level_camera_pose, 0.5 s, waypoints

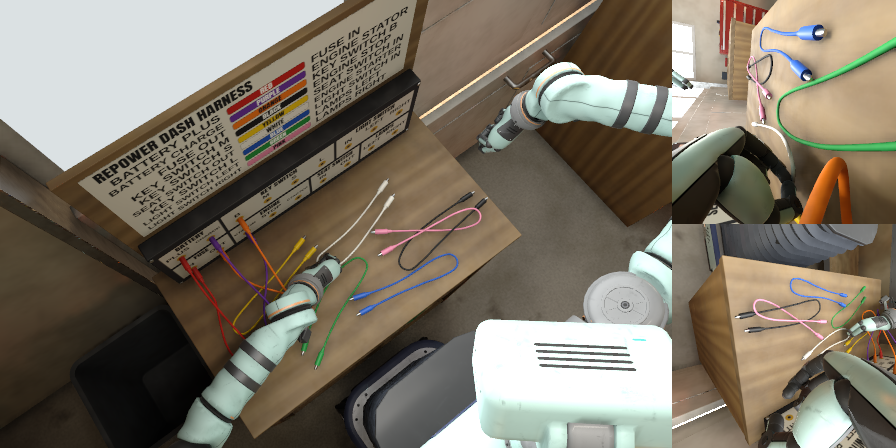R 292 910 489, -9 76 64, -55 50 -67, 10, tips 14 23 90, 14 56 91, 6 36 62. L -41 1063 259, -28 82 50, -86 1 -50, 0, tips 14 -32 91, 16 -43 92, 6 -38 53. Base. Camera 1075, 0 95 31, 100 0 0
R573727372491576564445550433010t500500500i500500500m500500500 L490766315472582550414501450000t500500500i500500500m500500500 B500500500

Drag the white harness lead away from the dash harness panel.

R573727372491576564445550433011 L488767311472582550413500451000t501495497i501504497m500501502
